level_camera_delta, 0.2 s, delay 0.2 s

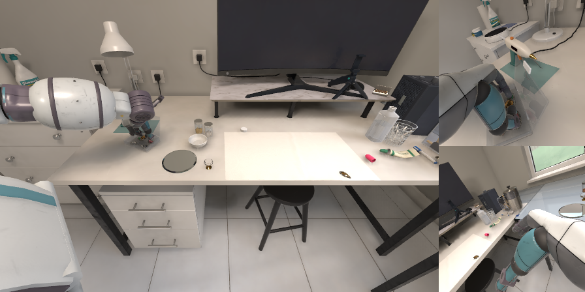R 532 341 145, -28 57 77, 94 -1 35, 119, tips 21 -14 152, 30 129 154, 6 130 155. L -349 464 675, 7 97 24, 92 3 -40, 11, tips 24 -35 134, 26 -78 136, 9 -55 81. Camera 487, 0 61 79, 100 0 0

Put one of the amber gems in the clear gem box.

R500500500t500500500i500501500m500500500 L500510499500500500489t500497499i501504498m500500500
